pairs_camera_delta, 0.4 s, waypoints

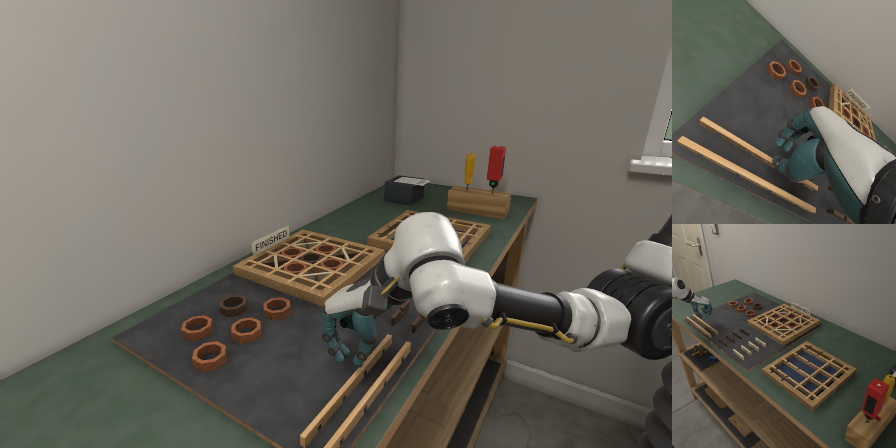R 21 197 597, 2 93 36, -83 -18 52, 13, tips 15 33 124, 23 61 126, 6 61 125, -10 40 66, -21 39 59. Base. Camera 469, -2 -93 -36

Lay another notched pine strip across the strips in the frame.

position x=+5 y=+14 z=+2 rotation rx=+0.0 ry=+0.5 rz=+0.1 grip=+1 thumb thumb_x=+0 thumb_y=-1 thumb_z=+0 index index_x=+0 index_y=+0 index_z=+0 middle middle_x=-1 middle_y=+0 middle_z=+0 ring ring_x=+0 ring_y=+0 ring_z=+0 little little_x=+0 little_y=+0 little_z=+0 | base forward=+0 left=+0 turn_left=+0.0
